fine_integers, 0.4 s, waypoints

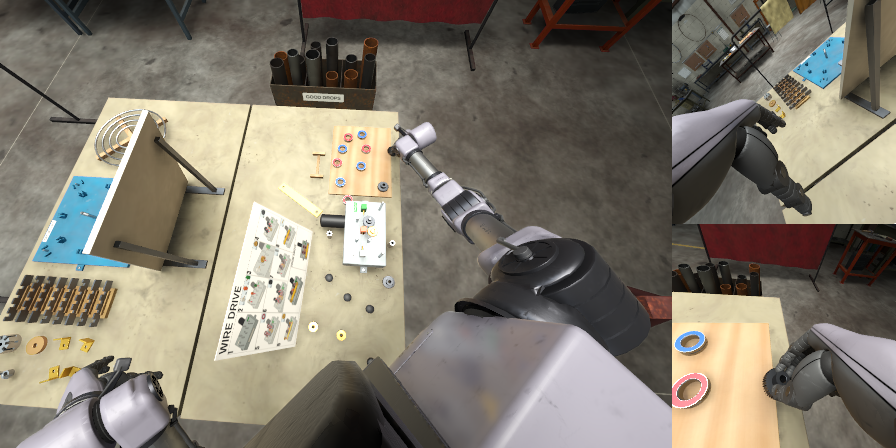R 492 -626 32, 28 28 -92, 29 -94 -20, 17, tips 14 31 124, 22 61 126, 5 64 124, -11 41 65, -27 38 59. L 380 394 288, 0 0 -100, -78 -63 0, 96, tips 15 12 123, 26 -105 124, 5 -106 125, -16 -106 122, -40 -102 103. Base. Camera 199 -34 842, 24 -21 -95, -66 -75 0
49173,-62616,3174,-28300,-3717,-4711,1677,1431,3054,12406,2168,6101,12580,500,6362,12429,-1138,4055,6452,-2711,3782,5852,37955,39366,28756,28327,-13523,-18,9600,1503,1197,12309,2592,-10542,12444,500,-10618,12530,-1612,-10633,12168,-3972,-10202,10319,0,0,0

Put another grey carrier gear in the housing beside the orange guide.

49164,-61835,6041,-28463,-3665,-4457,1,1653,4370,12064,2073,5100,12250,500,5929,12295,-1140,4055,6039,-2713,3781,5496,37983,39353,28733,28301,-13537,-21,9600,1501,1197,12309,2592,-10542,12444,500,-10618,12530,-1612,-10633,12168,-3972,-10202,10319,-4,3,1
